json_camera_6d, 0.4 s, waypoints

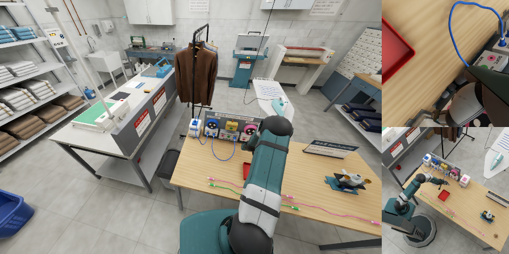R 471 174 989, 79 23 57, -59 0 81, 17, tips 16 25 124, 15 70 126, 6 43 74. Base. Camera 1726, 0 -72 -69
{"arm": {"position": [0.471, 0.174, 0.989], "rotation": [-0.183, 0.974, -0.132, -0.589, -0.002, 0.808], "gripper": 0.017, "thumb": [0.016, 0.025, 0.124], "index": [0.015, 0.070, 0.126], "middle": [0.006, 0.043, 0.074]}, "base": [0.000, 0.000, 0.000]}

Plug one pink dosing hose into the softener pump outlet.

{"arm": {"position": [0.556, 0.259, 0.921], "rotation": [-0.464, 0.868, 0.179, -0.317, -0.351, 0.881], "gripper": 0.017, "thumb": [0.016, 0.025, 0.124], "index": [0.015, 0.070, 0.125], "middle": [0.006, 0.043, 0.074]}, "base": [0.000, 0.000, 0.000]}
